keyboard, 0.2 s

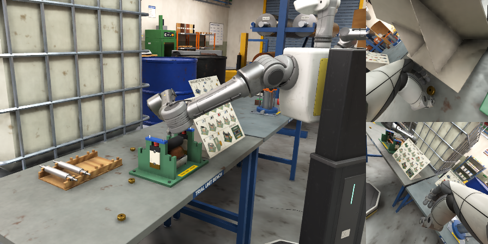R 807 188 1768, 0 100 0, -99 0 17, 34, tips 14 26 134, 25 76 136, 7 76 136, -11 76 131. L -26 510 1519, 0 100 0, -82 0 -57, 41, tips 14 -22 134, 26 -79 135, 7 -80 135, -11 -43 72. Base. Camera 539, 1 26 97, 100 -2 0

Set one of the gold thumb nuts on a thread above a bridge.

R> x1 L> f9 x5 thumb 1 -6 -1 index 0 2 -1 middle 0 2 -1 ring 0 0 -2
